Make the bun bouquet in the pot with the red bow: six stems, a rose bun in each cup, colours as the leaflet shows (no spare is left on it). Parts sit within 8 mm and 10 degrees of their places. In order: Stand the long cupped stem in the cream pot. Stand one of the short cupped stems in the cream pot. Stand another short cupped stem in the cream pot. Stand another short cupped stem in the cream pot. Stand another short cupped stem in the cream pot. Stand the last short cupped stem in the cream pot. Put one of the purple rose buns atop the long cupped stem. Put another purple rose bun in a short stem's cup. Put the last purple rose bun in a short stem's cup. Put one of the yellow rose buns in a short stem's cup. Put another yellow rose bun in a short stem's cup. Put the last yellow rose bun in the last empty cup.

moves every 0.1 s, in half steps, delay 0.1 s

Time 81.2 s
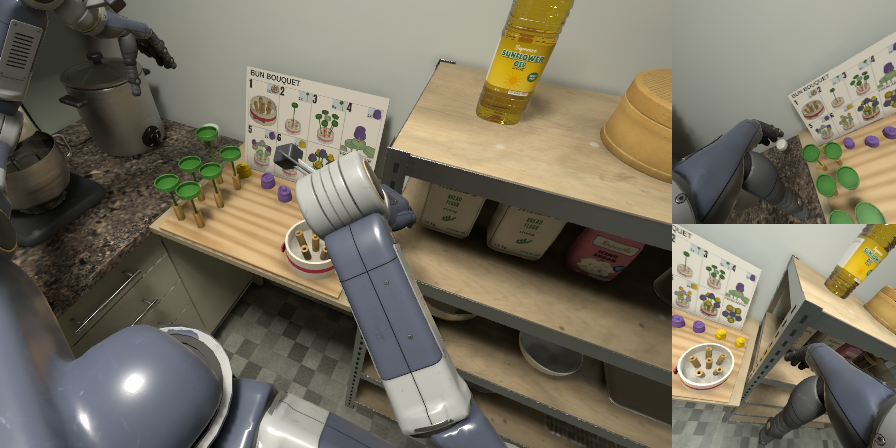C546 R524601338494599515568493573096t515488623i521606624m504606625r487607622l472604602e546589248 L420580432512599505468508406096t515512623i521394624m504394625r487393622l472396602e355588395

B519449437
B520448435
B519451438
B516457445
B512467457
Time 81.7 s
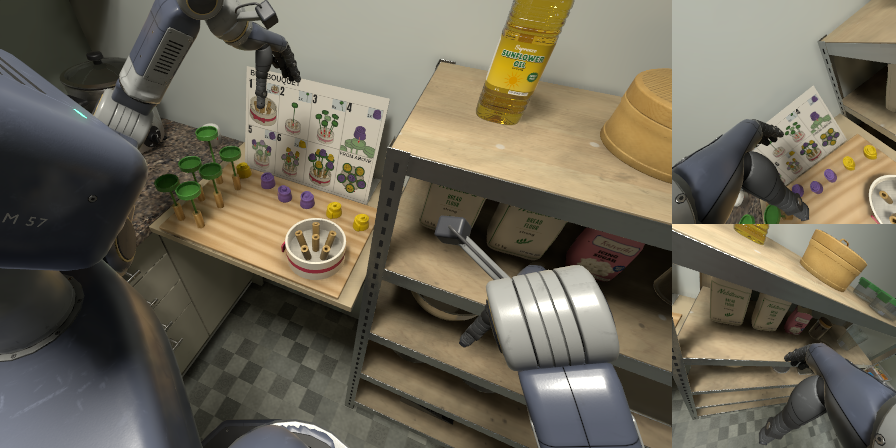C546 R566602302496598517583494555096t515488623i521606624m504606625r487607622l472604602e563589211 L486579418511599503446508416096t515512623i521394624m504394625r487393622l472396602e411588399

B508480473
hold
hold
hold
hold
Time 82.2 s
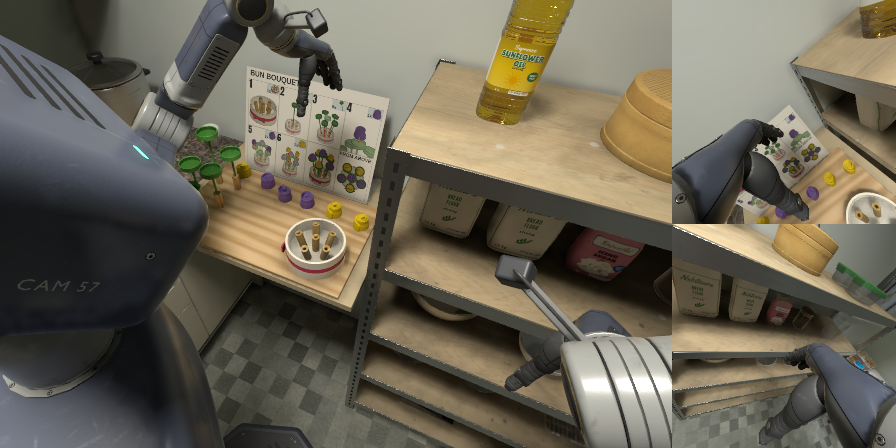C546 R570601296498599517586493551096t515488623i521606624m504606625r487607622l472604602e565589204 L495580415512599502443508418096t515512623i521394624m504394625r487393622l472396602e421588398

hold
hold
hold
hold
hold
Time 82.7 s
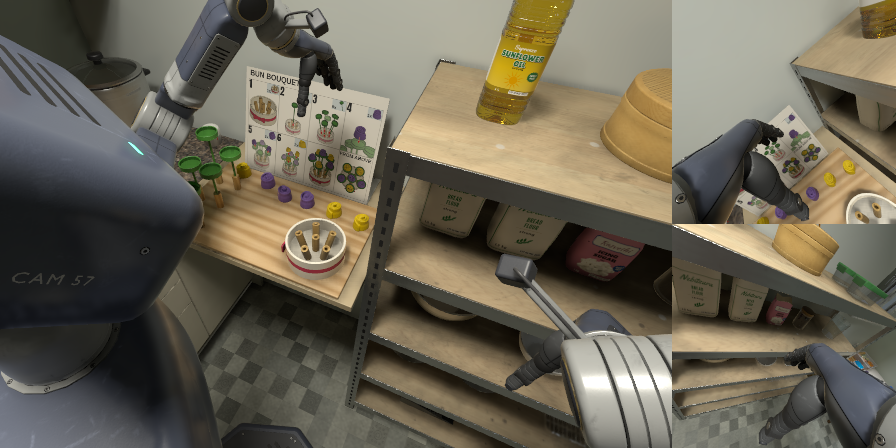C546 R571602295497598517586494551096t515488623i521606624m504606625r487607622l472604602e564589204 L497579414512599502443508419096t515512623i521394624m504394625r487393622l472396602e422588398

hold
hold
Lr500503501
Li501500500m501500500r500525500l501510505
Li502500500m502500500r501555484l504540505
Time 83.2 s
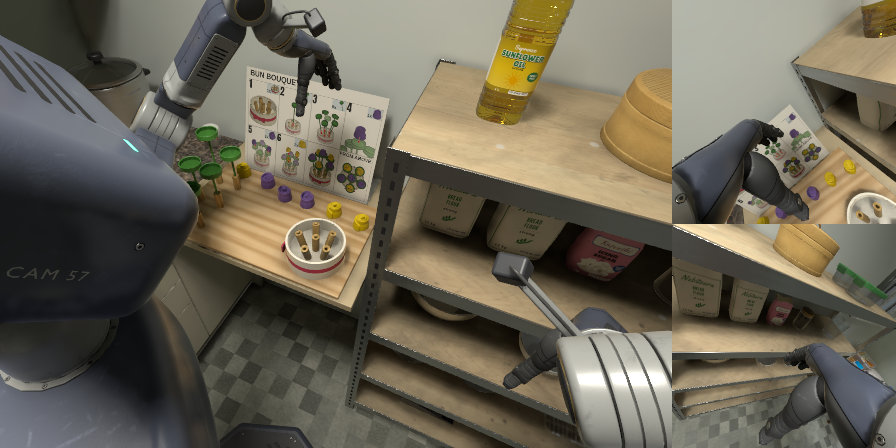C546 R571601295497599517586493551096t515488623i521606624m504606625r487607622l472604602e565589204 L497579415512599502443508419096t515512623i521394624m504394625r487402623l472398604e422588398

Li502500500r502557458l507562483
Lr502535448l506550456
Lr501511464l503521457
Lr501501485l500501478
Ll500499494
